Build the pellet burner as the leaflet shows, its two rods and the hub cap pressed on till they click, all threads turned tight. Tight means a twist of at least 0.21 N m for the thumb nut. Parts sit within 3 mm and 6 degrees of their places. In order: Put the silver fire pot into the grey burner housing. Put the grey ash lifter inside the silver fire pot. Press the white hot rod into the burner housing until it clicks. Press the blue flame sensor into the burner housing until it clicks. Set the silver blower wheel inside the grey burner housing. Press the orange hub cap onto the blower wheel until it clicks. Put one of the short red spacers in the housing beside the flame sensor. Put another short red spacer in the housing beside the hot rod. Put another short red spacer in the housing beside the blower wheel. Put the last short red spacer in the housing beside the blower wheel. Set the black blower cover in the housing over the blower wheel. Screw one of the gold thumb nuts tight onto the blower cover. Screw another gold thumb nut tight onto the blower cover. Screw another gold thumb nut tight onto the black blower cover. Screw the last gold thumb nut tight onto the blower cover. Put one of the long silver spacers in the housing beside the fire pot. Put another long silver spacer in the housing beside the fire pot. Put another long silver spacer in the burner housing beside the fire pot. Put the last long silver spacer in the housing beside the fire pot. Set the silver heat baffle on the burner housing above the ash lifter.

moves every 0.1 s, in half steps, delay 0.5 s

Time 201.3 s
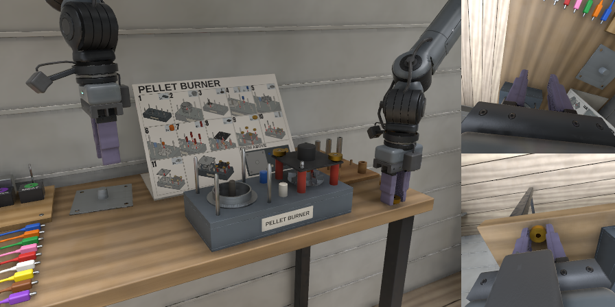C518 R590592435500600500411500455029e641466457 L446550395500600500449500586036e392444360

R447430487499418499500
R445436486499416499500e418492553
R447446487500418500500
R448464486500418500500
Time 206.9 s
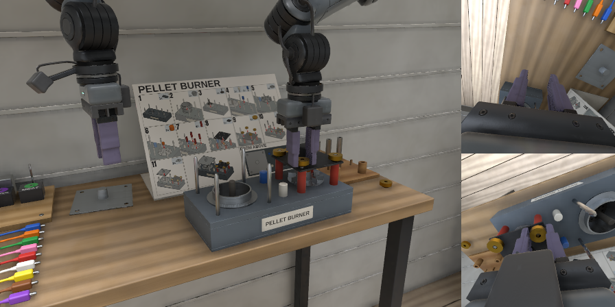C518 R535563421500600500402500483029e581471474 L446550396500600500449500586036e392444360

R497502500501618501510e501504499
R497502500500618500508e497498500
R497502500500602500500e497498500
R497502500501518501500
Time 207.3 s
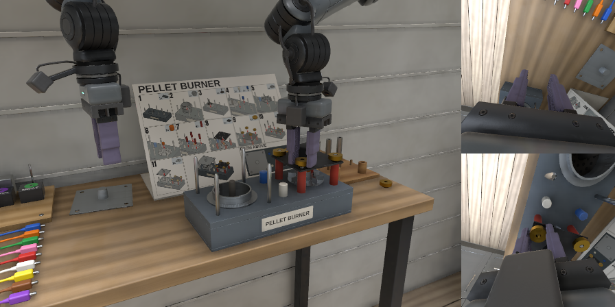C518 R536563421500600500425500566029e581471475 L446550396500600500449500586036e392444360

R499500499500430500500
R500498500500390500500e477474511
R500498500500382500500e483480508
R500500500500382500500
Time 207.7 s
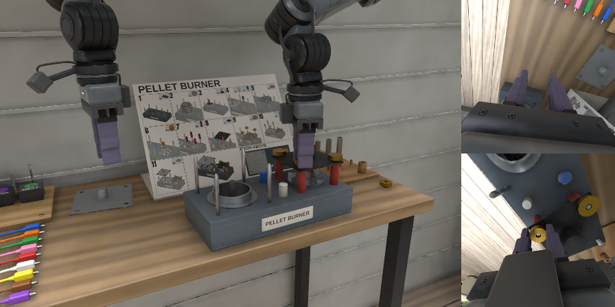C518 R536564421500600500505500600029e580471475 L447550395500600500449500586036e392444360

R500500500500382500500
R500500500500382500500e474472508
R499500499500382500500
R500500500500382500500
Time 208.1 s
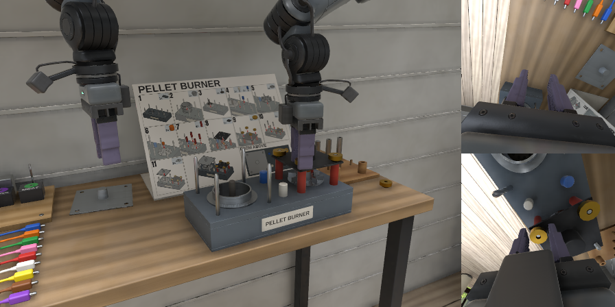C518 R535564421500600500477500597037e578468476 L446550395500600500449500586036e392444360

R500500500500384500500e470468503
R501500501500382500500e477474502
R500500500500382500500e496494501
R500500500500382500500e501502499
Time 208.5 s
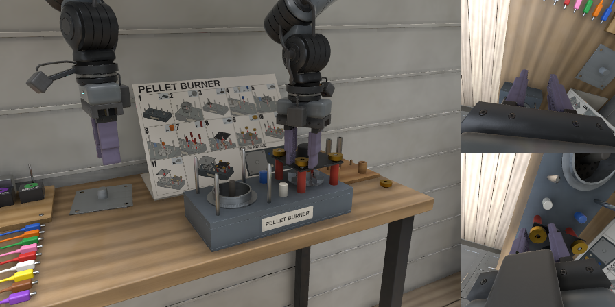C518 R535564421500600500410500543037e573463477 L446550395500600500449500586036e392444360

R500500500500382500500e501502499
R499500501500382500500e497498500
R500500500500382500500e504506499
R500500500500382500500
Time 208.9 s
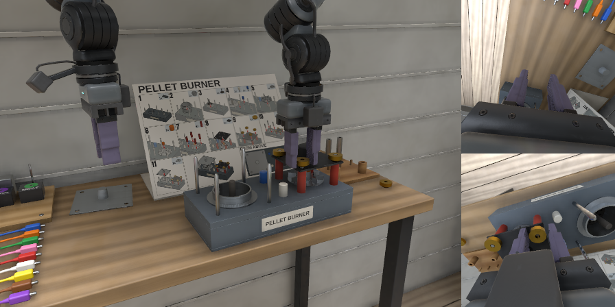C518 R535564421500600500406500466037e568457478 L446550396500600500449500586036e392444360

R501500499500382500500e501502499
R500500500500384500500
R500500500500384500500e503502500
R499500501500382500500e500500500
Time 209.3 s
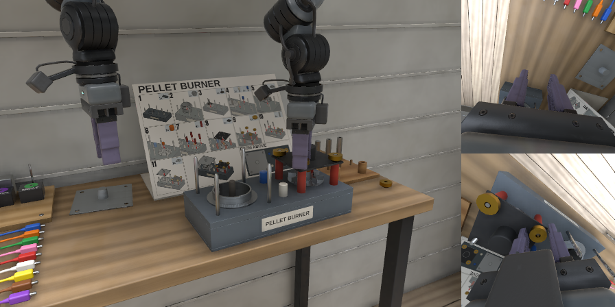C518 R535564421500600500479500402037e568457478 L446550395500600500449500586036e392444360

R501500499500382500482e503502500
R500500500500382500500e496494501
R500500500500390500500
R499500501500432500500
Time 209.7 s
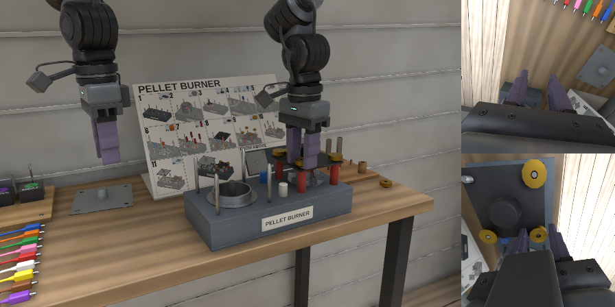C518 R535564421500600500563500422037e567457478 L446550395500600500449500586036e392444360

R500500500500476500500
R499500499
hold
hold
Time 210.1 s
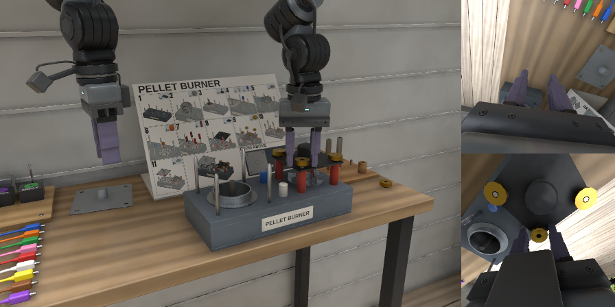C518 R535564421500600500600500501037e567457478 L446550395500600500449500586036e392444360

hold
R499500499500550500500
R497500497500600500500
R497500497500618500500
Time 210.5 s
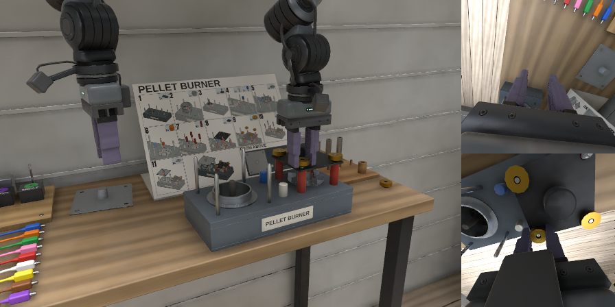C518 R535564421500600500595500532027e565455478 L446550396500600500449500586036e392444360

R497500497499620501500
R497500497499622501500
R496500498500620500500
R496500498501620501500
R496500498501620501500
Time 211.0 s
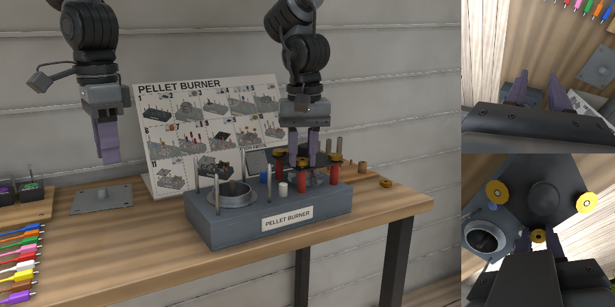C518 R535564421500600500599500485027e568458478 L446550396500600500449500586036e392444360

R496500498500620503500
R496500498500620503500
R496500498500620500500e509512495
R496500498500620500500e497500500
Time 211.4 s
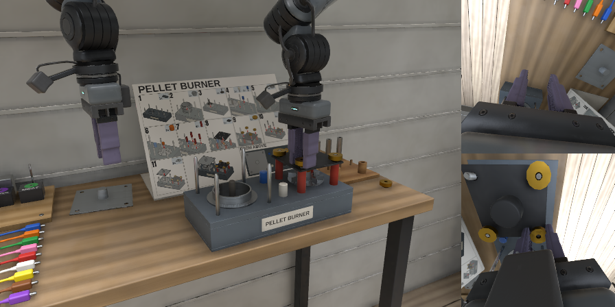C518 R536564421501600500550500413027e574464477 L447550396500600500449500586036e392444360

R496500501501620501500e500502500
R496500501501620501500e496498501
R496500501501620501500
R497500500500620500500e497498500
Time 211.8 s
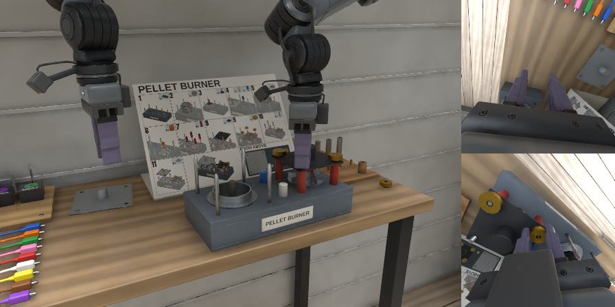C518 R536564421500600500463500407027e580471475 L447550395500600500449500586036e392444360

R497500500500620500500e496496501
R497500500500620500500e497498500
R497500500500620500500e497500500
R497500500500618500500e499502499
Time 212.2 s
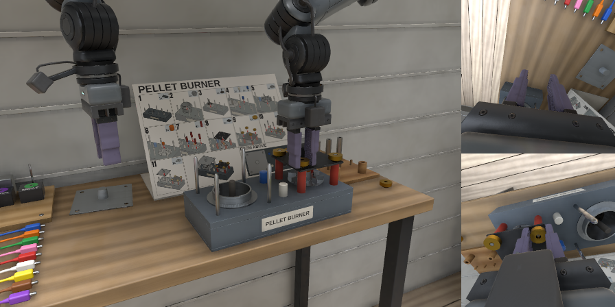C518 R535564421500600500404500471027e580471475 L446550395500600500449500586036e392444360

R497500500500618500500e497498500
R497500500500620500510
R497500500500620500500e497498500
R499500499500602500500
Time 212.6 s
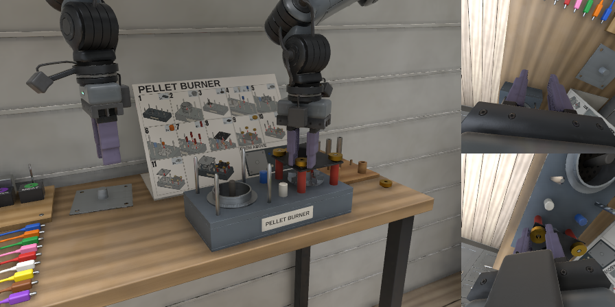C518 R535564421500600500418500557027e580471475 L446550395500600500449500586036e392444360

R499500499500518500500e491494503
R503500500500430500500
R500498503500390500500
R500500500500382500500
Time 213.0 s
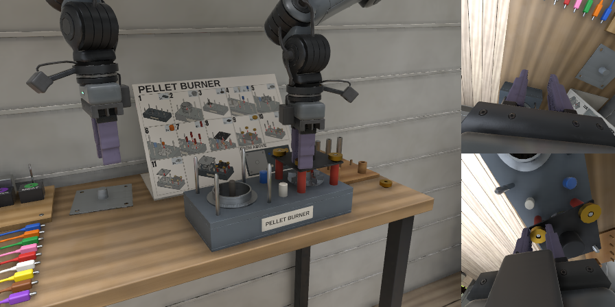C518 R535564421500600500494500600027e581471474 L446550396500600500449500586036e392444360

R500500500500382500500
R500500500500382500500
R500500500500382500500
R500500500500382500500
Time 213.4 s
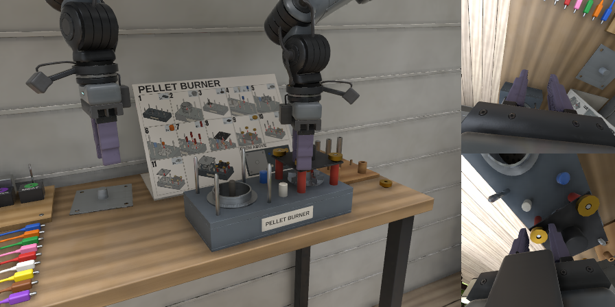C518 R535564421500600500488500599037e579469475 L446550395500600500449500586036e392444360

R500500500500384500500e467470503
R500500500500384500500
R500500500500382500500
R500500500500382500500e499500499
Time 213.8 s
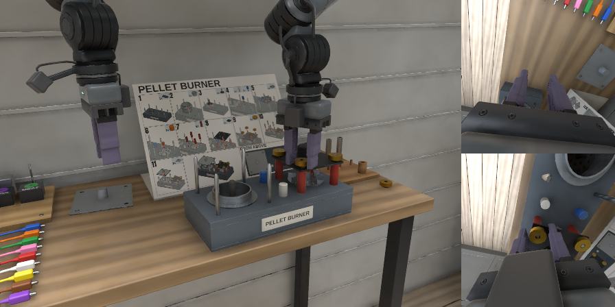C518 R535564421500600500415500552037e575465477 L446550396500600500449500586036e392444360

R500498500500382500500
R503500500500382500500e504504499
R499500501500382500500e504506499
R500500500500384500500e506506500
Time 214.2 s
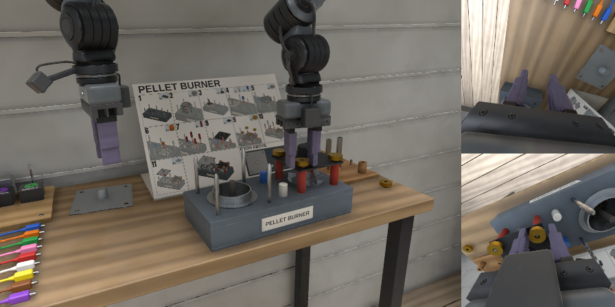C518 R535564421500600500403500477037e568458478 L446550395500600500449500586036e392444360

R500500500500382500500
R501500499500382500500e500500500
R499500499500382500500e501500501
R500500500500382500500e504502502
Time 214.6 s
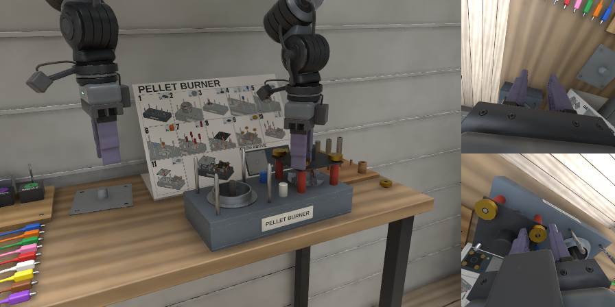C518 R535564421500600500458500409037e567458478 L446550396500600500449500586036e392444360

R499500501500382500500
R500500500500384500482e501500501
R500500500500382500500
R503500500500390500500
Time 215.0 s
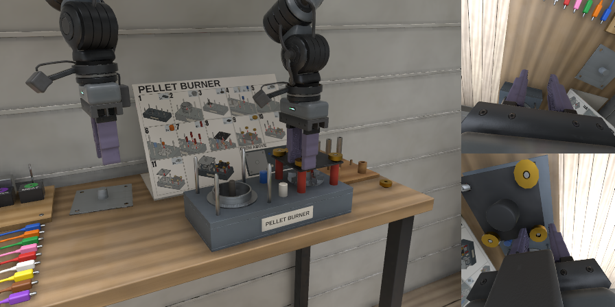C518 R535564421500600500554500416037e567458478 L446550396500600500449500586036e392444360

R499500501500432500500
hold
hold
R497500500500500500500
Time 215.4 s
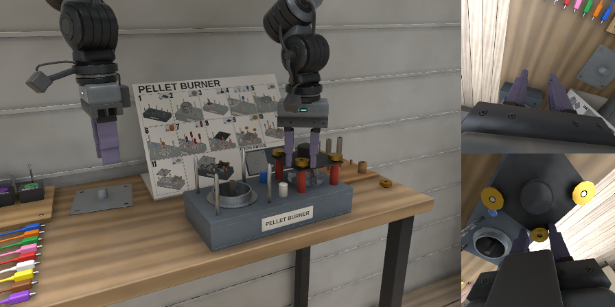C518 R535564421500600500599500490037e567457478 L446550395500600500449500586036e392444360

hold
hold
R497500500500552500500
R497500500500602500500
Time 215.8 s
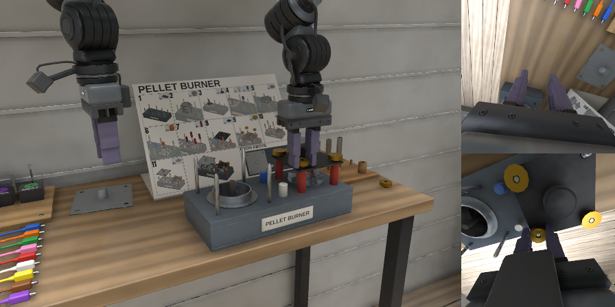C518 R535564421500600500595500532027e564455478 L446550395500600500449500586036e392444360

R497500500500618500500
R497500500500618500500
R497500500500620500500
R497500500500620500500
R497500500500620500500
R497500500500618500500
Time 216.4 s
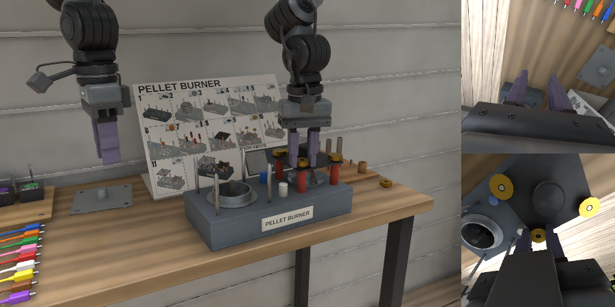C518 R535564421500600500600500495027e567457478 L446550395500600500449500586036e392444360

R497500500500620500500
R497500500501620501500
R497500500501618501500e517518492
R497500500500618500500e501500499
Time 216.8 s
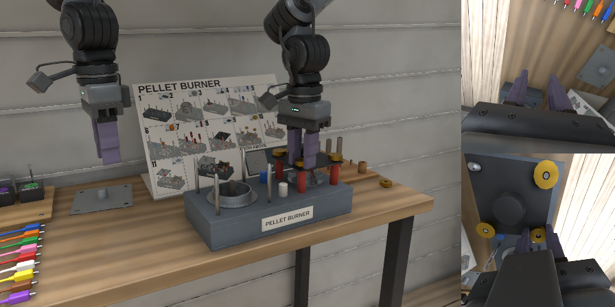C518 R535564421500600500567500426027e574464477 L446550395500600500449500586036e392444360

R497500500500618500500
R497500500501618501500e497498503
R497500500501620501500e494496503
R496500498500620500500e496498501
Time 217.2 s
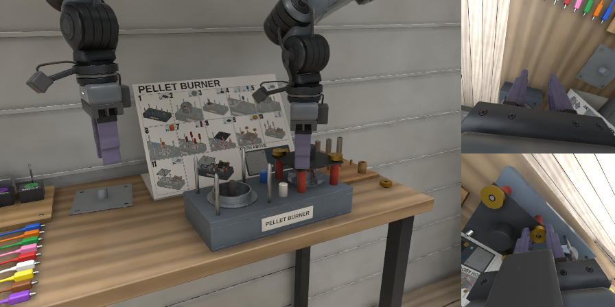C518 R535564421500600500473500404027e580471475 L446550395500600500449500586036e392444360

R496500498500618500500e500500500
R496500498500618500500e501504499
R496500498500618500500e497500500
R496500498500618500500e501504499
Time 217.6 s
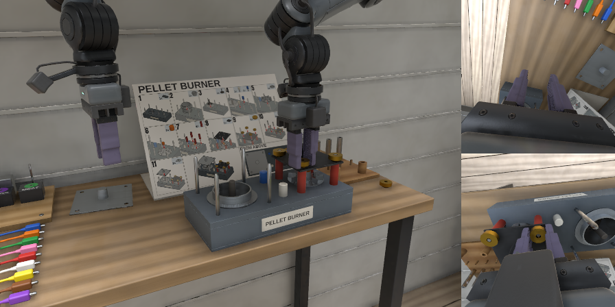C518 R535564421500600500408500461027e580471474 L447550395500600500449500586036e392444360

R496500498500618500500e496498501
R496500498501618501510e499500501
R496500498501618501500e496498501
R496500498500602500500e496496501
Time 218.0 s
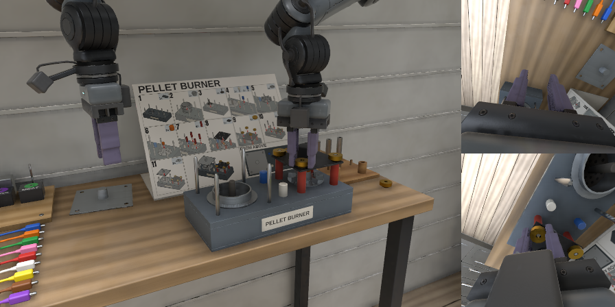C518 R535564421500600500412500548027e581471474 L447550396500600500449500586036e392444360

R496500498500520500500
R496500498500430500500
R496500498500388500500
R496500498499380501500
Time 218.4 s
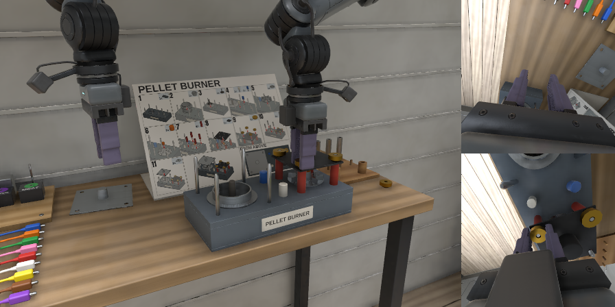C518 R536564421500600500483500599027e580471474 L447550396500600500449500586036e392444360

R496500498499380501500
R501500501500380500500
R501500501500382500500
R500498500500382500500e470470506
